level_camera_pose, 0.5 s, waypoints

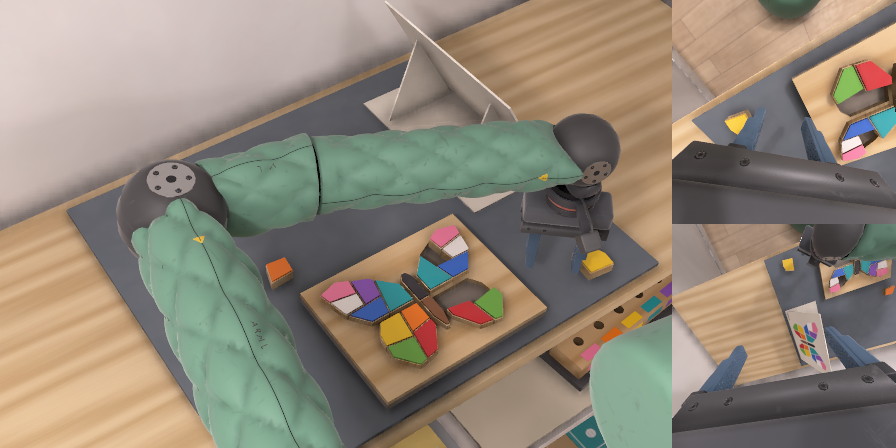R 352 663 1017, 0 100 0, -89 0 -47, 110. L 297 1019 838, -1 100 -1, -99 0 13, 51. Camera 1092, 0 75 66, 100 0 0
R588666504500600500411500453110 L574755459499600499401500513051

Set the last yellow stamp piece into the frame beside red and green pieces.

R588665504500600500412500453110 L592758470500600500410500457051
